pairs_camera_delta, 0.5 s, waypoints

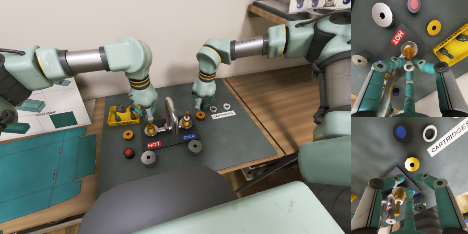R 113 -51 627, -1 63 77, 56 64 -52, 26, tips 0 -21 147, 18 10 147, -19 11 146. L -106 -6 532, 0 63 78, -100 -8 6, 18, tips 0 16 144, 15 -8 145, -15 -8 145. Base. Head -14 51. Camera 1446, 0 -63 -78

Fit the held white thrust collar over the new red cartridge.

R: position x=+0 y=+0 z=+0 grip=-1 thumb thumb_x=+0 thumb_y=-1 thumb_z=+0 index index_x=+1 index_y=+1 index_z=-1 middle middle_x=+0 middle_y=+0 middle_z=+0 | L: position x=-2 y=+10 z=+8 grip=-15 thumb thumb_x=+1 thumb_y=-11 thumb_z=-5 index index_x=-12 index_y=+8 index_z=-6 middle middle_x=+12 middle_y=+7 middle_z=-6 | base forward=+0 left=+0 turn_left=+0.0 | head pan=+0.1 tilt=+0.0
